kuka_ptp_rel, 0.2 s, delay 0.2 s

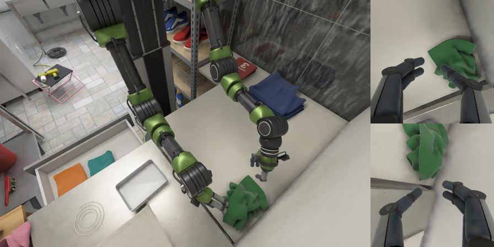R joints 5 30 74 1 -102 -32, 731 -223 994, 59 31 -74, 66 35 67, 40, tips 0 -29 146, 12 28 147, -12 28 147. L joints -16 39 59 16 -61 155, 726 10 983, 0 0 -100, 79 -61 0, 32, tips 0 25 146, 12 -24 147, -12 -24 147. Torso joints 725. Base. Camera 757 -376 1710, -46 33 -82, 61 80 -2

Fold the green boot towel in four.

R: PTP_REL {A1 -0.04, A2 0.10, A3 0.54, A4 0.00, A5 -0.65, A6 0.06}
L: PTP_REL {A1 0.04, A2 0.10, A3 0.58, A4 -0.08, A5 -0.66, A6 0.17}
L: GRIP(31.7)
SET_torso({t1 -18.2})
